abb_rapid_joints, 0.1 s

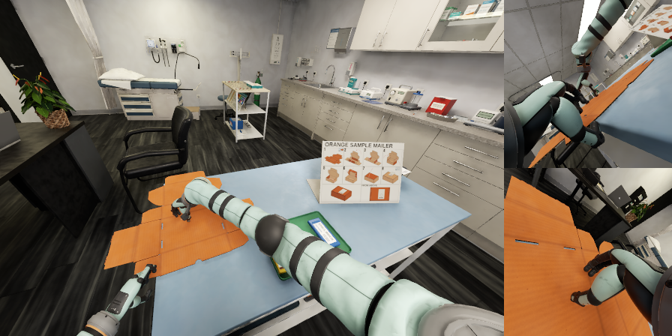R joints 72 8 -37 38 66 -60 5, 662 22 30, 0 0 -100, 74 67 0, 43, tips 13 12 105, 18 68 106, 4 67 106. L joints 47 61 -86 111 -58 -47 150, 463 116 18, 51 -50 -70, -62 35 -70, 25, tips 13 -13 91, 13 -66 92, 5 -36 63. Torso joints 224. Base. Head -23 26. Camera 158 -34 586, 75 -35 -56, -38 -92 6
T_ROB_R: MoveAbsJ [71.7,7.8,-37.4,38.4,66.1,-59.6,4.9], vmax, fine, tool0;
T_ROB_R: g_MoveTo 43.4;
T_ROB_R: Set_thumb [12.8,11.6,104.7];
T_ROB_R: Set_index [17.9,67.8,105.6];
T_ROB_R: Set_middle [3.7,67.2,105.7];
T_ROB_L: MoveAbsJ [46.9,60.9,-86.0,111.1,-57.9,-46.8,150.1], vmax, fine, tool0;
T_ROB_L: g_MoveTo 25.2;
T_ROB_L: Set_thumb [13.4,-13.1,90.5];
T_ROB_L: Set_index [13.3,-65.6,91.6];
T_ROB_L: Set_middle [4.8,-36.2,62.7];
Set_torso [224.4];
Set_base [0.0,0.0,0.0];
Set_head [-22.8,26.5];

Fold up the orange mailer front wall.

T_ROB_R: MoveAbsJ [71.8,7.6,-36.7,35.3,66.9,-57.8,1.2], vmax, fine, tool0;
T_ROB_R: g_MoveTo 44.0;
T_ROB_R: Set_thumb [12.8,10.6,104.7];
T_ROB_R: Set_index [18.0,67.4,105.6];
T_ROB_R: Set_middle [3.9,67.3,105.6];
T_ROB_L: MoveAbsJ [46.7,59.3,-85.7,107.7,-60.2,-45.9,152.2], vmax, fine, tool0;
T_ROB_L: g_MoveTo 25.4;
T_ROB_L: Set_thumb [13.5,-13.2,90.6];
T_ROB_L: Set_index [13.3,-65.7,91.6];
T_ROB_L: Set_middle [4.7,-36.3,63.0];
Set_base [0.1,0.0,0.0];
Set_head [-22.7,26.5];
